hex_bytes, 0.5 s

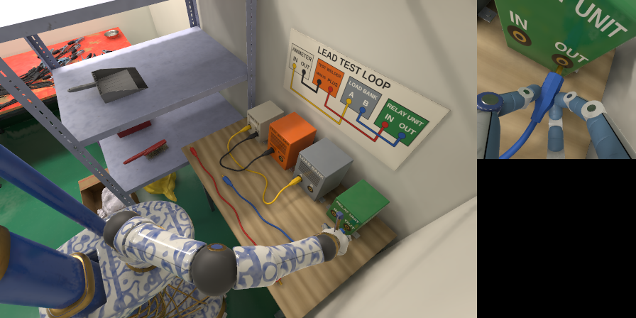R 334 847 263, 53 78 34, 54 0 -84, 10, tips 0 -30 146, 4 2 147, -5 2 147. Base. Camera 1708, -4 79 61, 100 5 0

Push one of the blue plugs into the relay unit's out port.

8C67FC8A28017F67F0B61800800800800800800800800800800800800
